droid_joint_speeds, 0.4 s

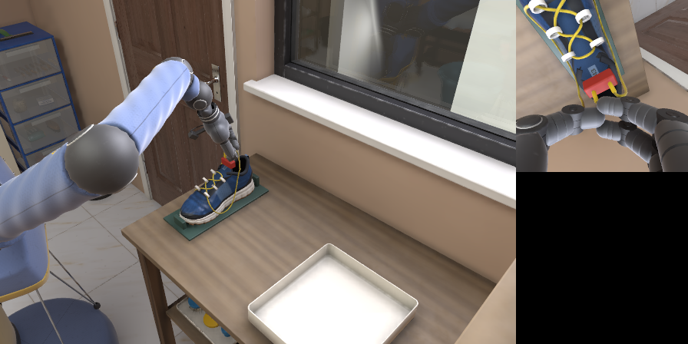R joints 137 40 -118 114 -61 14 86, 783 -161 193, 40 18 -90, 14 95 26, 0, tips 0 -8 159, 15 3 160, -15 4 160. Torso joints 399. Base. Camera 374 -1256 961, 33 74 -59, 91 -42 -2

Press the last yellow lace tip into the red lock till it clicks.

[0.00, 0.00, 0.00, 0.00, 0.00, 0.00, 0.00, 0.87, 0.000, -0.044, 0.010, 0.000, 0.047, 0.008, 0.000, 0.048, 0.007, 0.000, 0.000, 0.000, 0.000]
